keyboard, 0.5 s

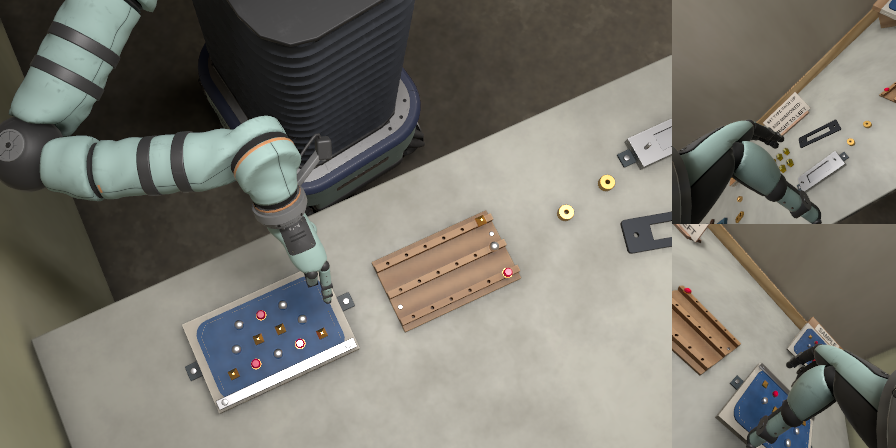R -34 1130 232, 2 100 -4, 40 -5 -91, 61, tips 13 -10 103, 13 89 104, 6 37 62. L 424 970 522, 0 100 0, -54 0 84, 81, tips 13 10 103, 18 -89 104, 3 -90 105. Base. Camera 1265, 0 97 25, 100 0 0

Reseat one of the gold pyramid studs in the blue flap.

esc
